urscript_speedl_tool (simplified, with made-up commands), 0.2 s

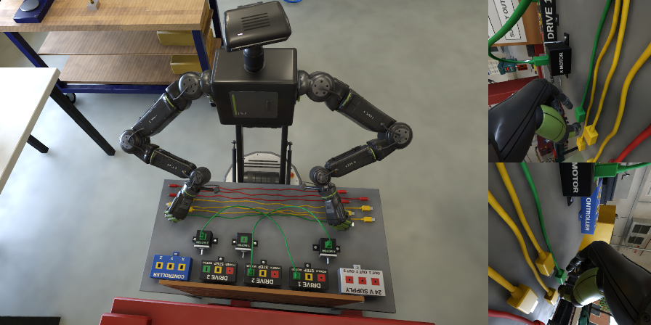R -378 1114 376, -75 66 9, -7 6 -100, 16, tips 15 25 124, 15 68 126, 6 44 74, -10 40 66, -22 39 59. L 304 1111 319, 74 66 -16, 27 -6 96, 16, tips 15 -25 124, 15 -69 125, 6 -43 74, -10 -40 66, -21 -39 60. Base. Camera 1137, -7 88 47, 100 8 0

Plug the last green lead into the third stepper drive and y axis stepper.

right: speedl(in_tool([0.027, 0.007, 0.023, 0.00, 0.00, 0.00]), a=5)
right: rq_move(213)
right: set_thumb([0.000, 0.000, 0.000])
right: set_index([0.000, 0.000, 0.000])
right: set_middle([0.000, 0.000, 0.000])
right: set_ring([0.000, 0.000, 0.000])
right: set_little([0.000, 0.000, 0.000])
left: speedl(in_tool([0.025, -0.001, 0.026, 0.02, -0.01, 0.06]), a=5)
left: rq_move(213)
left: set_thumb([0.000, 0.000, 0.000])
left: set_index([0.000, 0.000, 0.000])
left: set_middle([0.000, 0.000, 0.000])
left: set_ring([0.000, 0.000, 0.000])
left: set_little([0.000, 0.000, 0.000])
set_base([0.000, 0.000, 0.00])
